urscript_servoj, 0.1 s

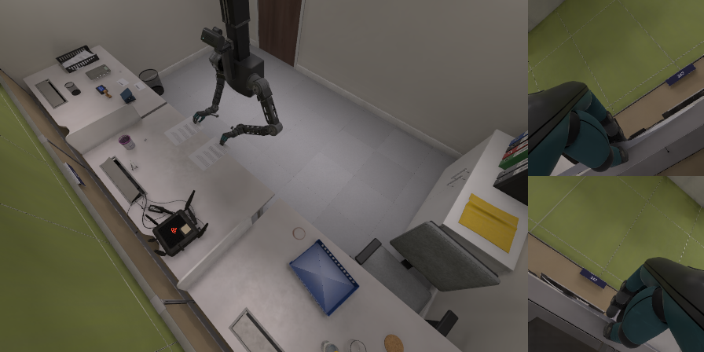R joints -29 27 -25 111 -113 -41 127, 423 -204 756, 86 -1 -50, 50 -2 86, 7, tips 16 36 124, 21 58 125, 4 58 125, -13 52 122. L joints 10 44 -76 109 -82 -77 113, 422 139 758, 86 1 -50, -50 -1 -86, 0, tips 15 -35 125, 21 -48 125, 4 -51 126, -12 -54 122. Torso joints 294. Base. Camera 1007 1213 2253, -35 -34 -87, -69 72 -1
servoj([-0.5053, 0.4716, -0.4305, 1.9305, -1.9807, -0.7082, 2.2176]) # right
rq_move(236) # right
set_thumb([0.016, 0.036, 0.124]) # right
set_index([0.021, 0.058, 0.125]) # right
set_middle([0.004, 0.058, 0.125]) # right
set_ring([-0.013, 0.052, 0.122]) # right
servoj([0.1721, 0.7599, -1.3265, 1.9032, -1.4297, -1.3355, 1.9771]) # left
rq_move(255) # left
set_thumb([0.015, -0.035, 0.125]) # left
set_index([0.021, -0.048, 0.125]) # left
set_middle([0.004, -0.051, 0.126]) # left
set_ring([-0.012, -0.054, 0.122]) # left
set_torso([0.294])
set_base([0.000, 0.000, 0.0000])

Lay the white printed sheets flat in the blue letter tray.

rq_move(255) # right
set_thumb([0.015, 0.041, 0.124]) # right
set_index([0.021, 0.054, 0.125]) # right
set_middle([0.004, 0.054, 0.125]) # right
set_ring([-0.013, 0.047, 0.122]) # right
servoj([0.1721, 0.7597, -1.3265, 1.9032, -1.4297, -1.3354, 1.9759]) # left
rq_move(254) # left
set_thumb([0.015, -0.042, 0.125]) # left
set_index([0.021, -0.047, 0.125]) # left
set_middle([0.004, -0.047, 0.125]) # left
set_ring([-0.012, -0.048, 0.122]) # left
